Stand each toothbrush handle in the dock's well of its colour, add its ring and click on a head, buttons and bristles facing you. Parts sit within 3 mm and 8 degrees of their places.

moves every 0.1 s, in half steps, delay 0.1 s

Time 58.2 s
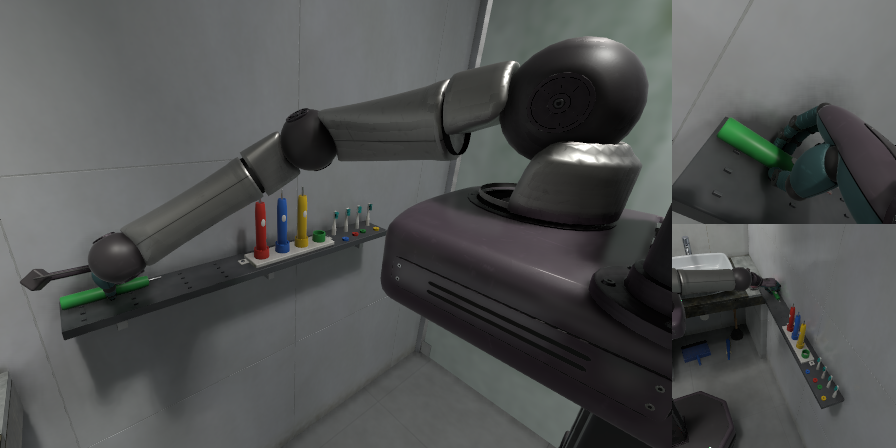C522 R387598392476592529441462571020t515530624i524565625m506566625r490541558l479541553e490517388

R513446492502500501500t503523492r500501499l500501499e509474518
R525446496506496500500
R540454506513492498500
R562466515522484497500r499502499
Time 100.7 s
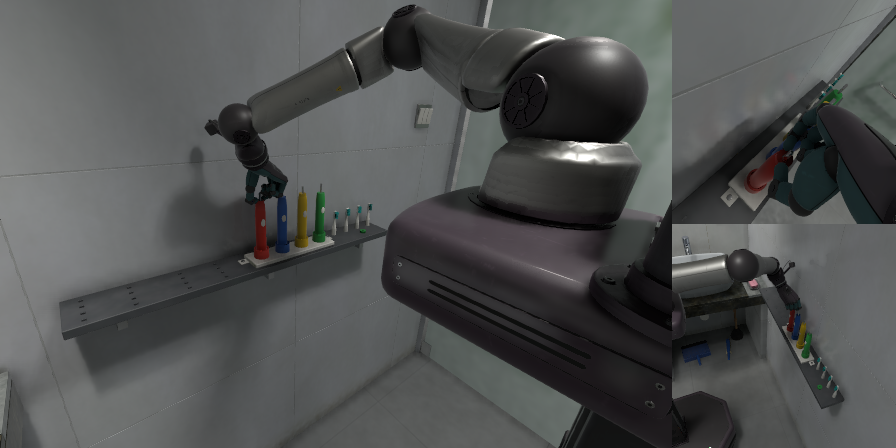C522 R455564441482598511550500587007t518530607i518562608m506544568r490541560l479540554e531473413

Rt500501499i501497499r500500501
R503496499i500499500r500500501
Rt500499500i500501500r500500499
R503492499t500496501i500503499r500500499
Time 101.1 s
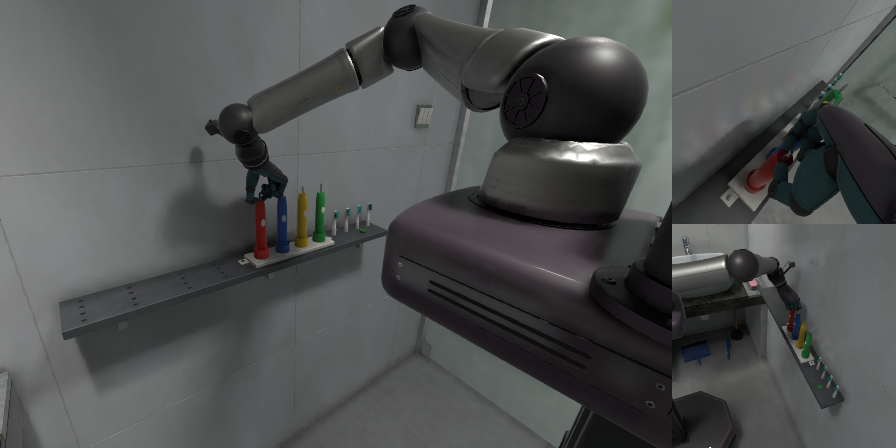C522 R455564441482598511550500587007t518531606i518562609m506544568r490541560l479540554e531473413

R506480494t499494501i499505499
R513464488t499495500i499507500m500500503r500500502l500500502e515482499
R524454487i499504500m500500505l500499503e526474498
R535456491500502500500l500498503
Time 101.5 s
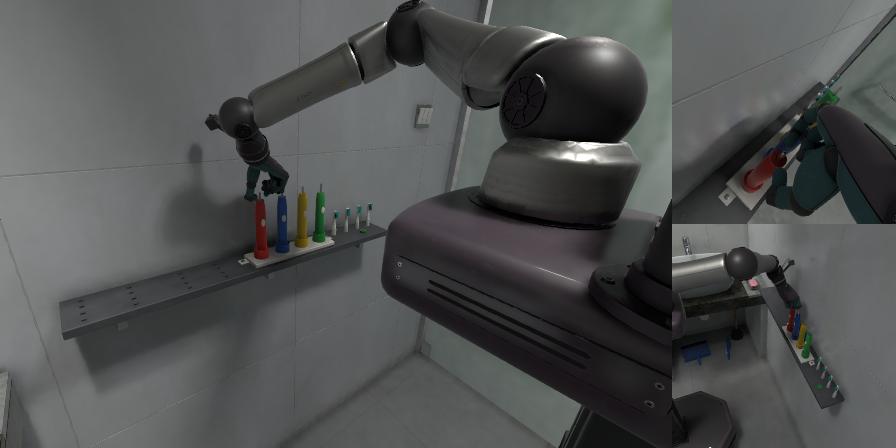C522 R456560440482598511550500587016t517525607i517569608m506544570r490541561l479540555e533471413

R556468505m500500503r500500502l500499503
R574482518500504500500
R596496534501506503500r499500502
R610506543501506503500m500500501r499500502l500500501e592484505
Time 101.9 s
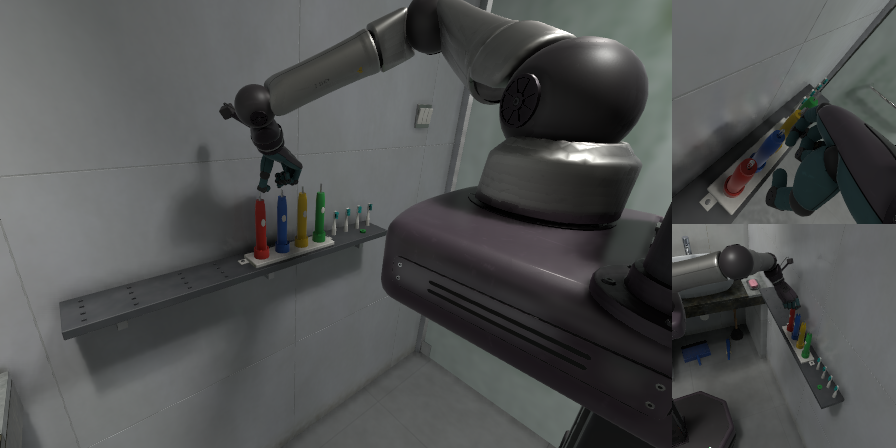C522 R466555441482598511551500586017t517524607i517569608m506544574r490541563l478539559e541466413

R614518555501508503500e593496507
R612532562499508502500e585508506
R602544572501508503500r500499501e571518508
R594556575502508501500e561528509
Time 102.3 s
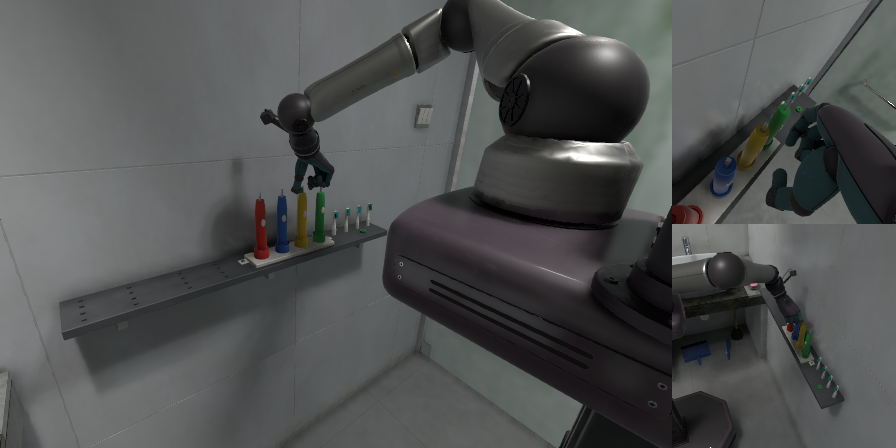C522 R485559451481597512555500583017t517524607i517569608m506544574r490541565l478539559e556464414

R587562579502508501500e552536510
R582566582502508501500r500500501e543542511
R579566583501508503500e538548511
R577568584e532550511
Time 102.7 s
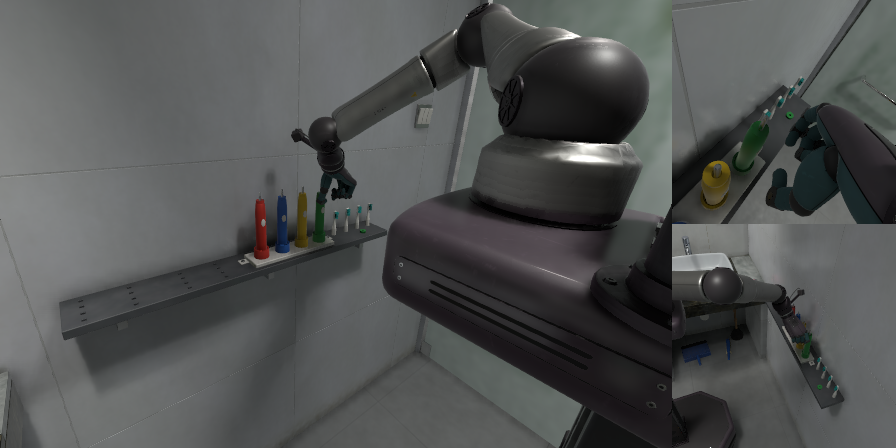C522 R500570465481597514559500581017t517524607i517569608m506544574r490540566l478539559e566470415

R577568584501506503500e530554511
R574568585502506501500e526556509
R574568585502506501500
R572570585502506501500
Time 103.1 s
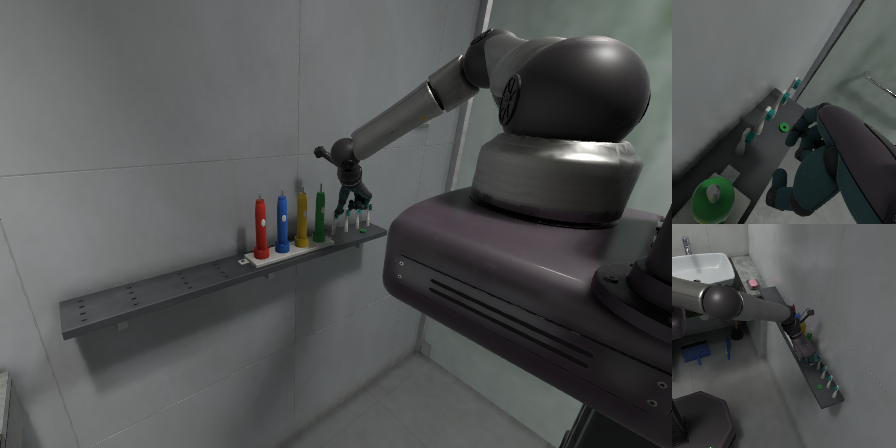C522 R513582480480597515562501579017t517524607i517569608m506544574r490540566l478539559e572479417

R569566581
R562562577504504501500
R549548560
R534534542502502501500
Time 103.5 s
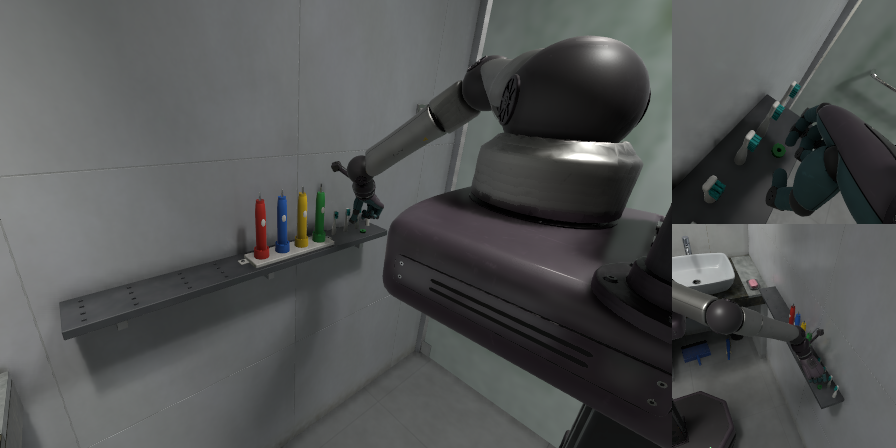C522 R525594494480597516564500577017t517524607i517569608m506544574r490540566l478539559e574489418

R518516521
hold
R502500501
hold
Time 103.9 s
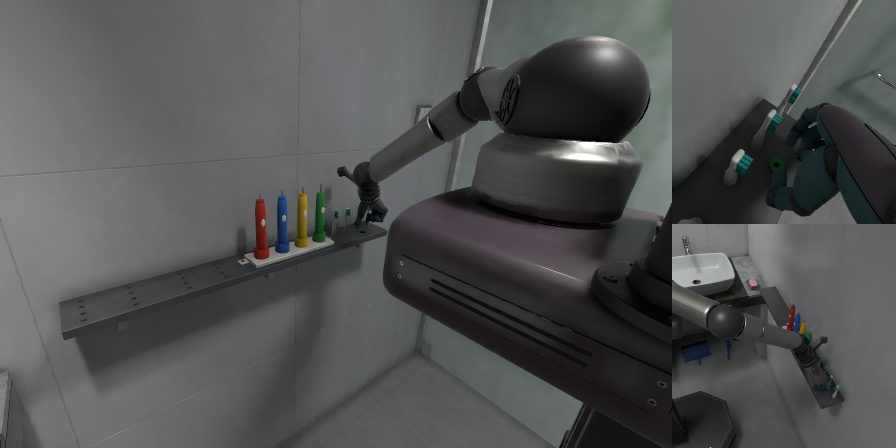C522 R528597499480597516564500577017t517524607i517569608m506544574r490540566l478539559e573494419

hold
hold
hold
R499498496
R498498495
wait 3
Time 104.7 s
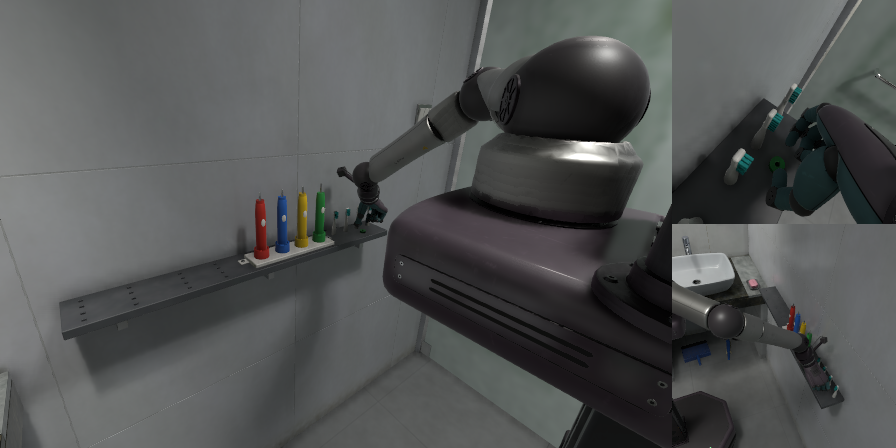C522 R528597499480597516564500577017t517524607i517569608m506544574r490540566l478539559e573494419

R501508496e502514501
R501520496
R501530496
R501532498
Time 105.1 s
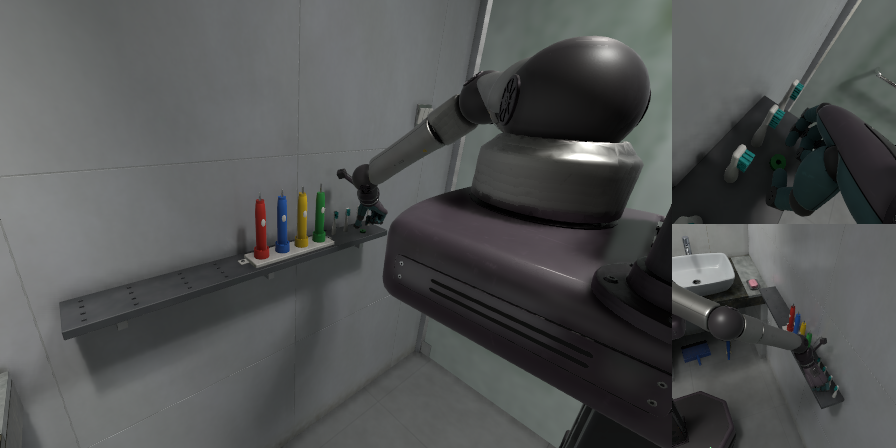C522 R528599498480597516564500577017t517524607i517569608m506544574r490540566l478539559e573495419

R499530497
R499524497
R499514497
hold
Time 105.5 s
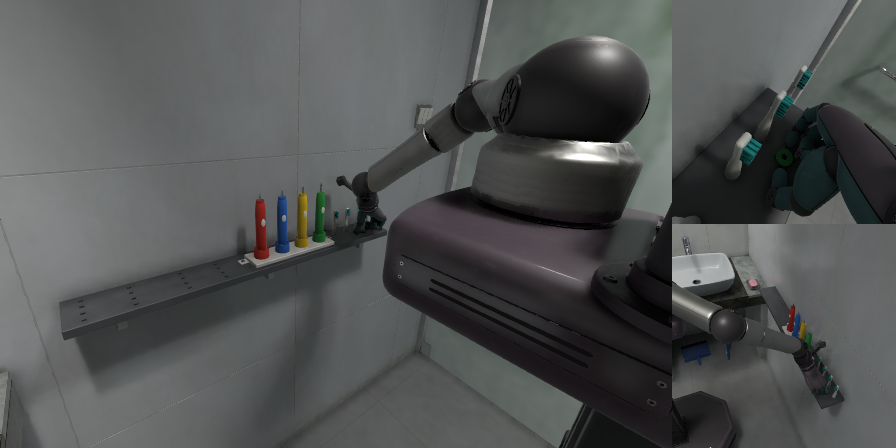C522 R528605499480597516564500577017t517524607i517569608m506544574r490540566l478539559e572499419

hold
Rt501505500i501495500
hold
Ri501495500
Ri500495500
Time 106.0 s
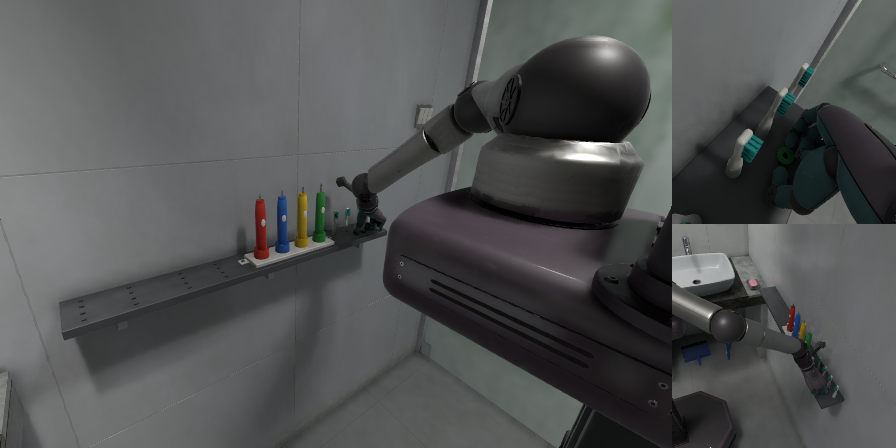C522 R528605498480597516564500577012t518527606i518565608m506544574r490540566l478539559e572500419

Rt500502500i500495500
Rt500502500i501495500
Rt499499500i500499500
Rt499502499i500498499m500500498r500500498l501501499
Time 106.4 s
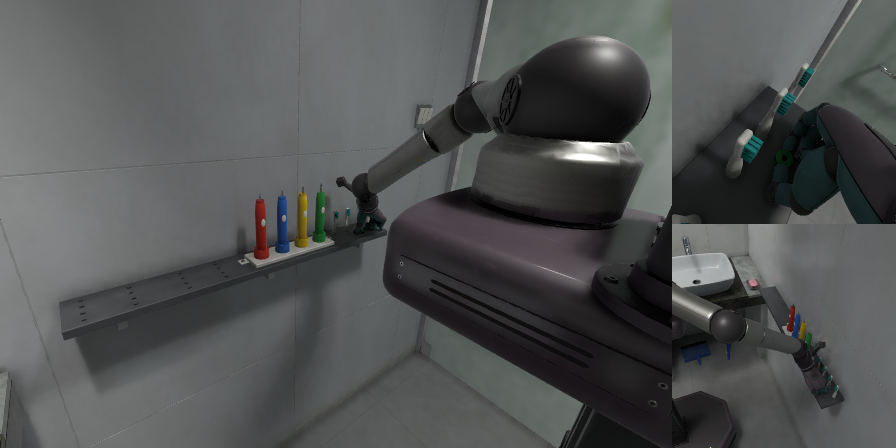C522 R528605499480597517564500577008t518529607i518560608m506544574r490540566l478539559e572500419

Ri500497498m500500497r500500497l501501497
Rt500504498i501496498m500500497
Rt500504499m500500497r500500497l501500497
Rm500500497r500500497
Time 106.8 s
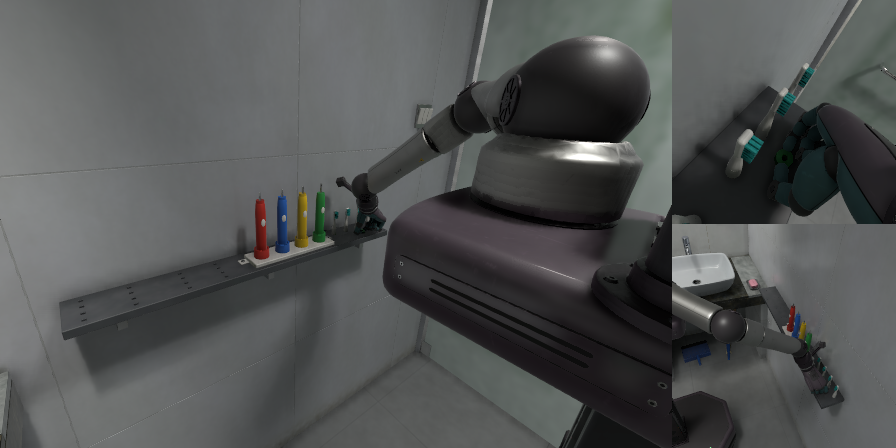C522 R528605499480597517564500577007t518530606i518561608m507544571r490540563l479540557e572500419

Rm500500497l500500498
Rm500500497r500500497l500500498
R501496498
R501482498m500500497r500501498l500501498
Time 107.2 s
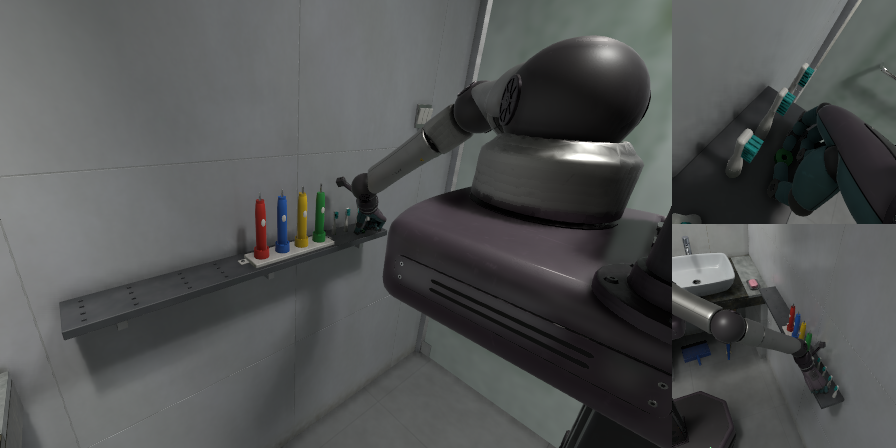C522 R528605498480597517564500577007t518531606i518561608m507544567r490540560l479540554e572500419

R501464496
R496442492t499501499i500496498
R491426484500498500500t499500499m500500501r500501500l500500501
R477414469500496500500t500500499m500500502r500501501e515436493
